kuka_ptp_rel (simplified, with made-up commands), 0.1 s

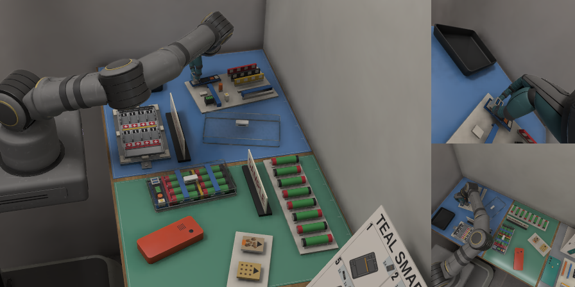R joints -146 -70 -99 84 -36 64 -63, 482 200 46, 0 -1 -100, -19 98 -1, 6, tips 13 26 104, 13 52 105, 5 37 55. Torso joints 470. Base. Camera 228 -1201 1043, 16 74 -66, 98 -21 1

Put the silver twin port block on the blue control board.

PTP_REL {A1 -0.04, A2 -0.14, A3 -0.17, A4 0.11, A5 -0.11, A6 -0.24, A7 -0.03}
GRIP(0.0)
